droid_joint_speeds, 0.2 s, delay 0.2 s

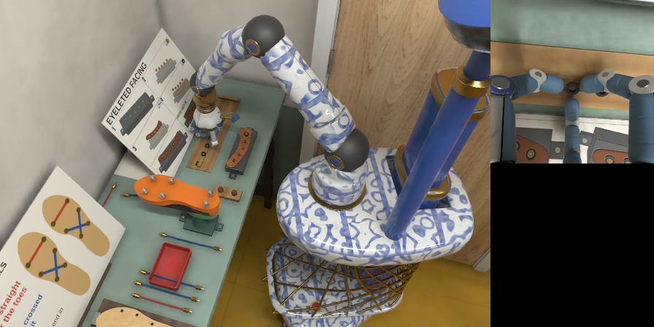R joints 41 41 2 105 -3 33 -82, 415 -290 16, 0 0 -100, 71 70 0, 23, tips 0 -19 133, 16 9 133, -17 10 133. Torso joints 529. Base. Camera 328 662 1178, -1 -58 -81, -100 7 -3

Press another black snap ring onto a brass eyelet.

[0.00, 0.00, 0.00, 0.00, 0.00, 0.00, 0.00, 0.92, 0.000, 0.010, 0.000, -0.010, -0.005, 0.000, 0.010, -0.005, 0.000, 0.000, 0.000, 0.000, 0.00]
